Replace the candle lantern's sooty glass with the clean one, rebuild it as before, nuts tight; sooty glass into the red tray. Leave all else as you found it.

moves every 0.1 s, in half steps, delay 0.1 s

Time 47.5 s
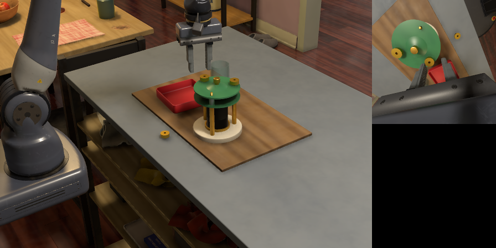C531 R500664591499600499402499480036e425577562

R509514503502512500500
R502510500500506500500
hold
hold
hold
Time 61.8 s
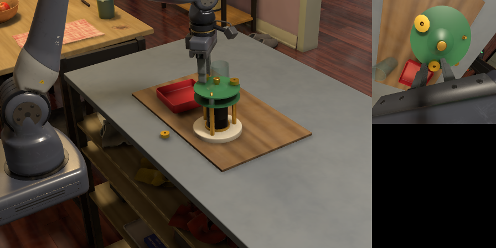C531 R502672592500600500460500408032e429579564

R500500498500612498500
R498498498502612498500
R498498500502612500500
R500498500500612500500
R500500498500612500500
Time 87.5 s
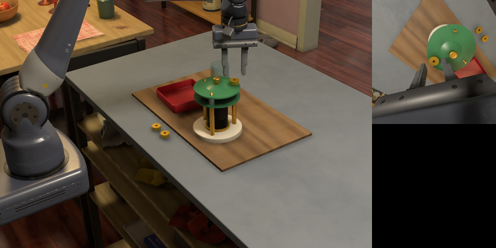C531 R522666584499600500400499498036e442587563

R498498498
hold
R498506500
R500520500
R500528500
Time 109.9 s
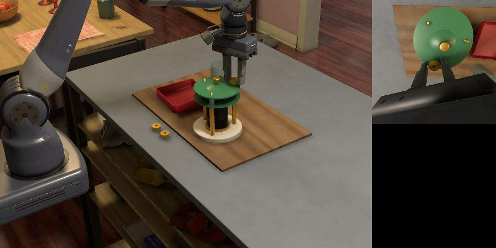C531 R522672584500600500425500566032e443587563

hold
hold
R498498498500494500500
R498498498500458500500
R498498498500418500500
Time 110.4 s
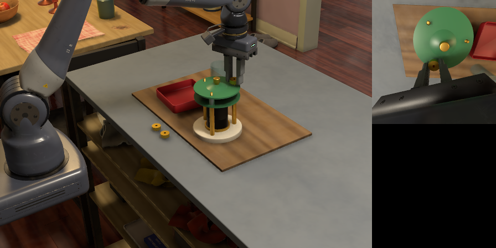C531 R522672584500600500424500565023e444588563

R498498498500400502500
R498498498500398502500
R498498498500396502500
R498498498500396502500
R498498498500396502500
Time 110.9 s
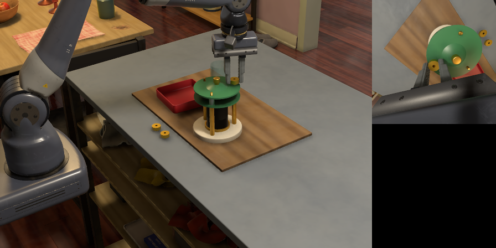C531 R522672584500600500402500482023e443587563

R498498498500394502500
R498498498500396502500
R500498498498396500500
R500498498498396500500
R500498498498396500500
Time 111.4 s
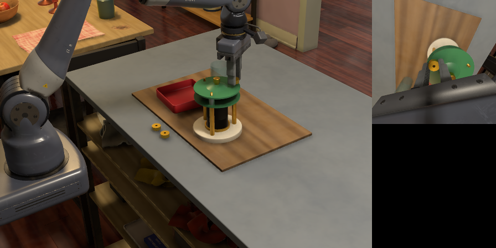C531 R521672584500600500451500413023e443587563

R500498498498396500500
R500498498498396502500
R500500498498396500500
R500500500500396500500
R500500500500396500500
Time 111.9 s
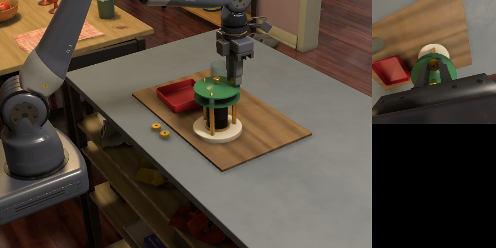C531 R521672584500600500553500415023e443587563

R500500500500396500500
R500500500500396500500
R498500500500396500500
R498500500500396500500
R498500500500396500500
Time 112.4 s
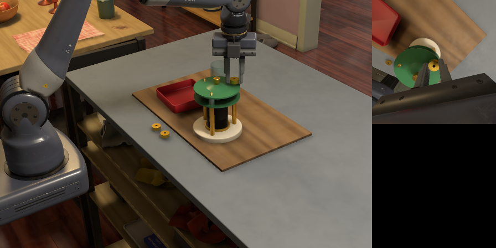C531 R522671584500600500600500496023e443587563

R498500500500396500500
R498500500498396500500
R498500500498396500500
R498500500500394500500
R498500498500396502500
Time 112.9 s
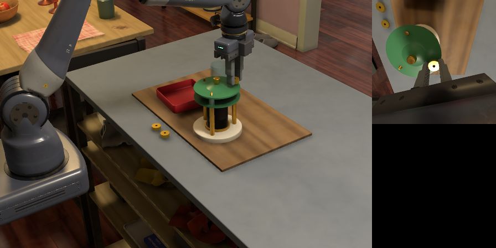C531 R522671584500600500567500574023e443587563

R498500498500404502500
R498500498500438500500
hold
hold
hold
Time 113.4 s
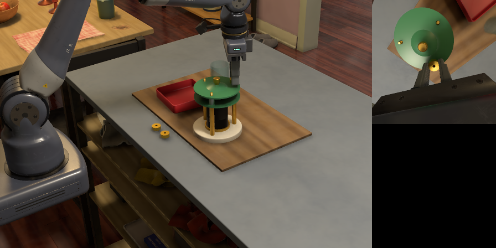C531 R522671584500600500497500600023e443587563

R498500500500500500510
R498500500500500500509
hold
hold
R500498498500524500500
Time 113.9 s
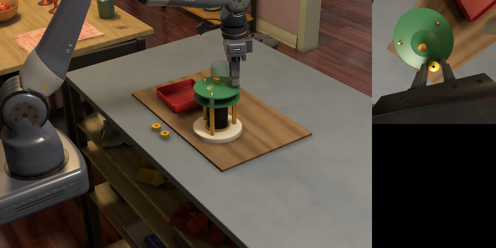C531 R522672585500600500497500600032e443587563

R500498498500570500500
R498498498500602500500
R498498498500610500500
R498498498500612500500
R500498498500612498500
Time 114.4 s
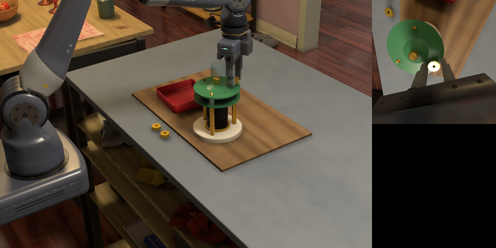C531 R522672584500600500558500581032e443587563

R500498498500612498500
R498500500500612500500
R498500500500612500500
R498498498500612500500
R498498498500612498500
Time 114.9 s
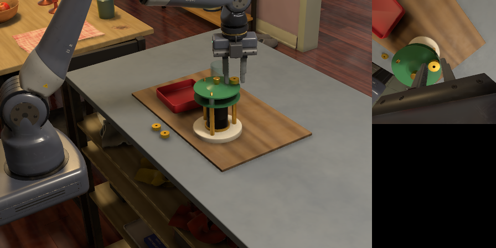C531 R522672585500600500600500490032e444588563

R500498498500614498500
R498498500502614500500
R498500498502612500500
R498500498500612500500
R500498498500610500500
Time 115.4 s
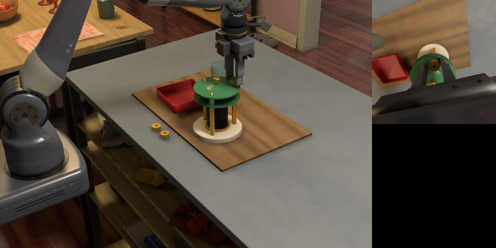C531 R522672585500600500550500413032e444588563

R500498500500610498500
R498498498500612498500
R498498498500612500500
R498498498500612500500
R498500500500614498500
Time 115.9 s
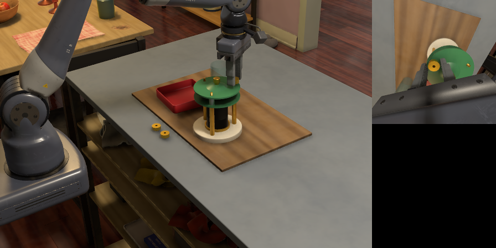C531 R522672584500600500451500413032e444588563

R498498500500614498500
R498498498502612498500
R500500498502612500500
R500498498500612500500
R500498500500612500500
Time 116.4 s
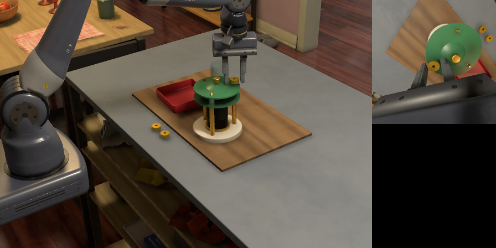C531 R522672584500600500401500510032e444588563

R498498500500586498500
R498500498500542498500
hold
hold
R498498498500498500468
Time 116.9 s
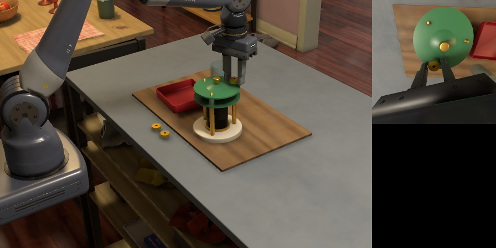C531 R522672584500600500424500565032e444587563

hold
hold
hold
R498498500500494500500
R498498500500456500500
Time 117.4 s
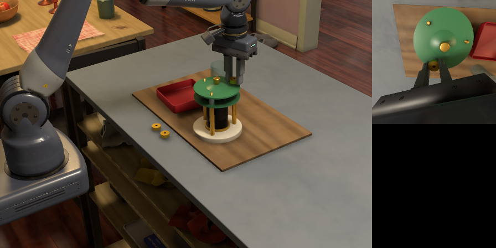C531 R522672584500600500424500565023e443587563

R498498500500416500500
R498498500500398502500
R498496498500396502500
R498496498500396502500
R498496498500394502500
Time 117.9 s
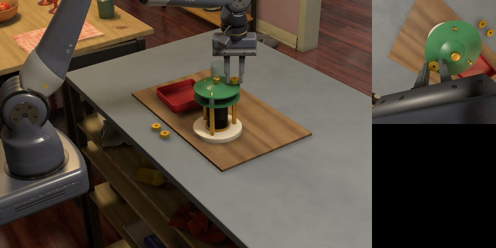C531 R522672584500600500400500500023e443587563

R498496500500394502500
R498496500500394502500
R498496498500394502500
R498494498500394500500
R498494498500394500500
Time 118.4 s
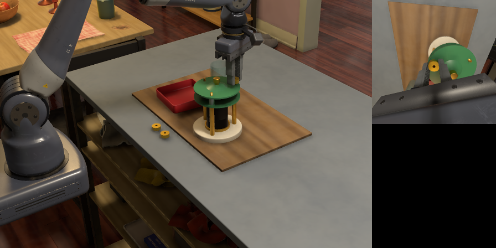C531 R522672584500600500438500422023e443587563

R498494498498396502500
R498494498498394500500
R498494498500392500500
R498494498500394500500
R498492498498394500500
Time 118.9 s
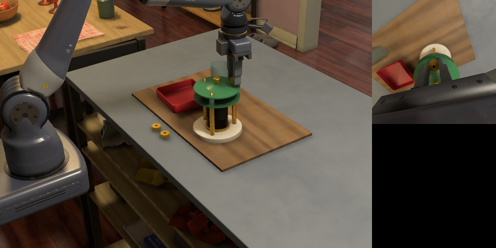C531 R522671584500600500541500409023e443587563

R498492498498394500500
R498492498500394500500
R498492498500394500500
R498492498500394500500
R498492498500396500500
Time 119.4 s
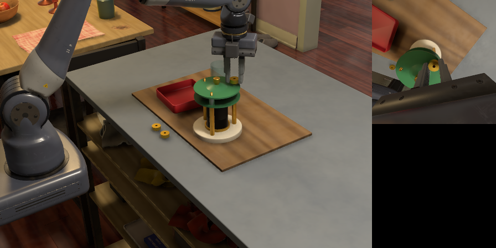C531 R522671584500600500599500484023e443587563

R498492498498402500500
R498492498498438500500
R498496500500478502500
hold
R498500498500500500500
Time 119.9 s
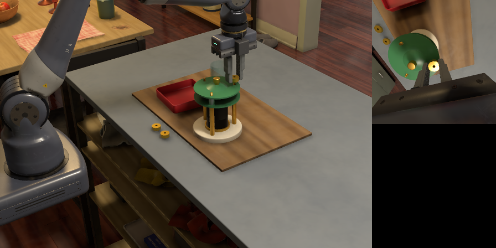C531 R522670585500600500587500549023e443587563

hold
R498496498
R498480498
R494464499500506500500
R476456504500518500500
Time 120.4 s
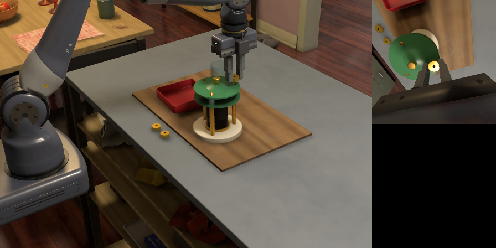C531 R522669584500600500587500549023e443587563

R457460511500530500500
R440478515500534500500
R432498516500536500500
R430514517500536500500
R432520516500536500500
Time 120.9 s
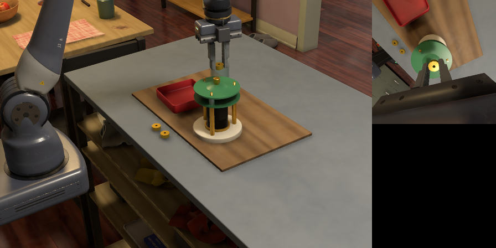C531 R510662588500600500597500525023e432580562

R432524516500536500500
R434528516502536500500
R436532516502536500500
R438534516500536500500
R440536515500536502500
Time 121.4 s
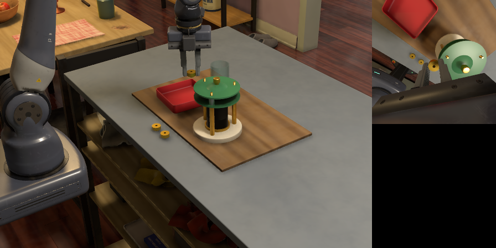C531 R492670592501600500600499491023e421575562

R440538515500536502500
R442540515500534500500
R444544515500536500500
R448546514502536500500
R449548514502536500500
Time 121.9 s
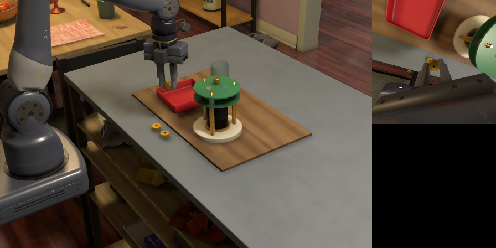C531 R475681596500600499591500458023e415574563

R451552511500536500500
R457556511500536500500
R463562510500536500500
R471564506502534500500
R482560503502528500500
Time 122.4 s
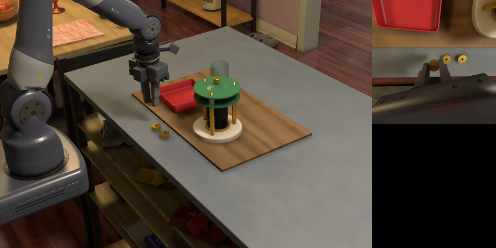C531 R464694600500600499574499432023e416575567

R490552501500520500500
R496538501500510500500
R500522498
R500508498
R500502498
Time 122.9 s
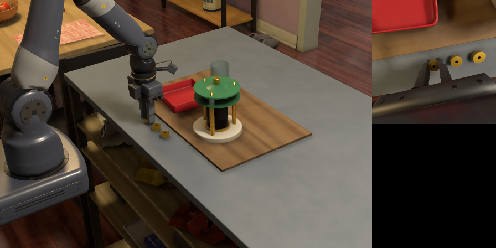C531 R461708600500600500559500419023e423579573

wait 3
R500498500
hold
R502498502
hold
hold
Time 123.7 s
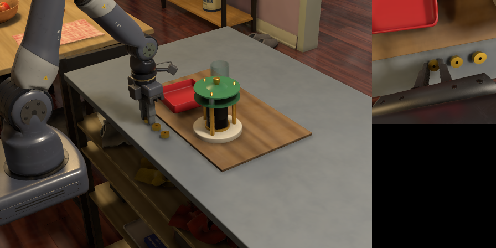C531 R461709601500600500559500420023e423579573

hold
R498498498500500500511
hold
hold
hold
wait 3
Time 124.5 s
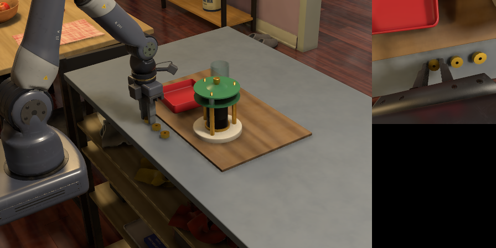C531 R461708601500600500559500420027e423579573

hold
R502486498
R502464498500502500500
R507438495500506500500
R521418489500510500500
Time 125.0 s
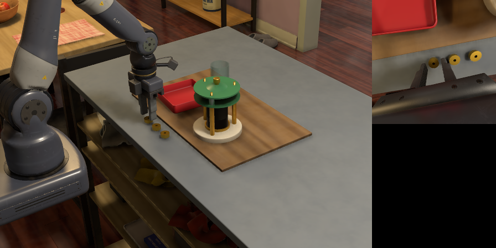C531 R461703601500600500559500419034e421578571

R540408484500514500500
R555414477500516500500
R567422474500516500500
R574428471500516500500
R580432468500516500500
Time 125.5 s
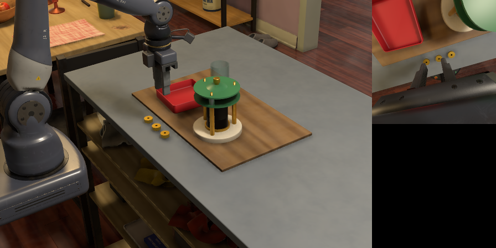C531 R473682596500600500549500413034e414574562

R584440467500516500500
R586446467498516500500
R588450466498514500500
R586456467500514500500
R580466468500514500500
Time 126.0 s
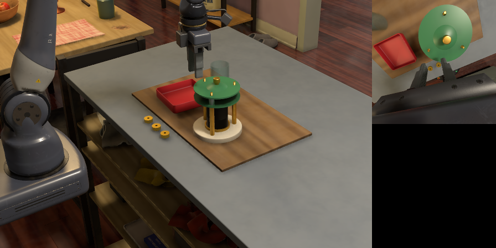C531 R498665587500600500534500406034e423576561

R563482474500510498500
R536504486500506498500
R511512494
R502506498
hold
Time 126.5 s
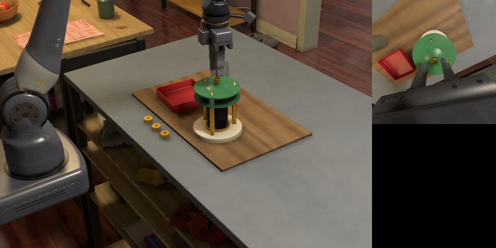C531 R510663583500600500528500404034e432580561

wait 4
R498500498
hold
hold
hold
R498514498
R497528496
R500530498
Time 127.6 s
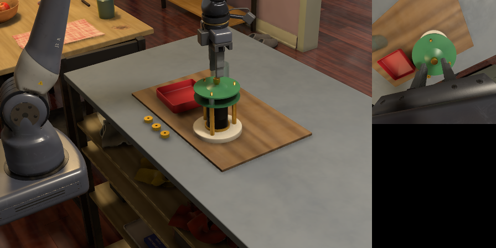C531 R510665583500600500528500404034e432580561

R500522498
R498512498
R498502498
hold
hold
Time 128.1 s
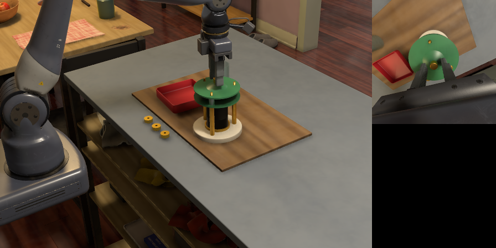C531 R510670582500600500528500404034e433581561

R500500500500500500466
hold
hold
R498498498
hold
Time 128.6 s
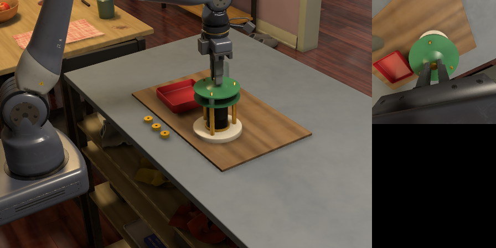C531 R510670582500600500528500404018e434581561

hold
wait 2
R498482498
R498464498
R500450500
R503440508
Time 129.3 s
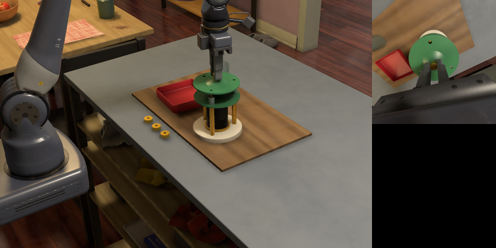C531 R510665582500600500528500404017e432580561

R517430530
R528430552
R539446573
R545470582
R545512580
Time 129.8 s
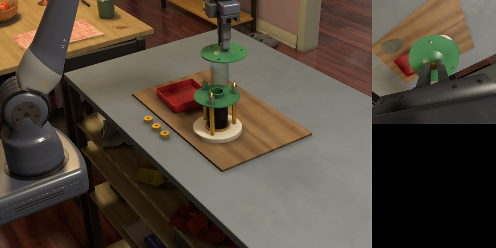C531 R517649595500600500528500404017e436583565

R542548575
R533576558
R522590539
R514600526
R511604519
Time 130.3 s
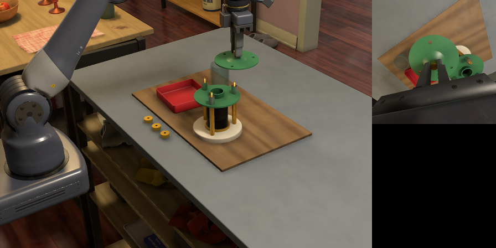C531 R526664611499600499528500404017e449596576

R508604511
R503604508
R501596504
R500582502
R500558500
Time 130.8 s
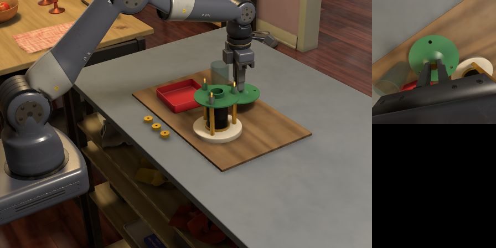C531 R528694614500600500528500404017e456604580

R498536498
R498514498
hold
R500498498
hold
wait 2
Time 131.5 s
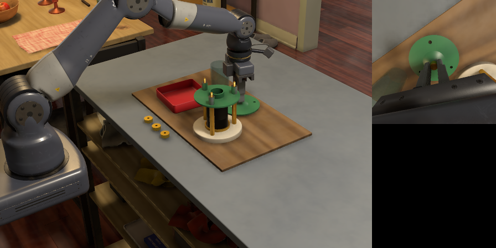C531 R528702614500600500528500404017e458608581

R498498500
R498502500
R498504498
R500506498
R500506498
R498498498
hold
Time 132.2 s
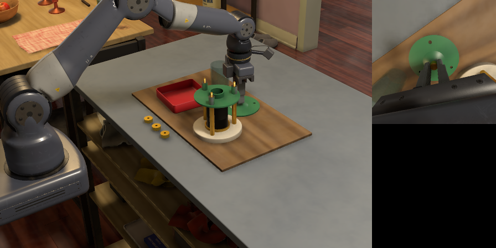C531 R528703614500600500528500404017e459608581

hold
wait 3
R500498498500500500513
hold
hold
hold
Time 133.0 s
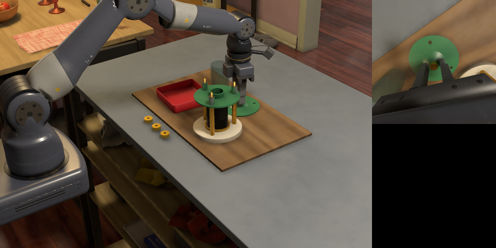C531 R528703614500600500528500404030e458608581

hold
R498480498
R498458498
R495432493500502500500
R491416483500504500500
R483408468500504500500
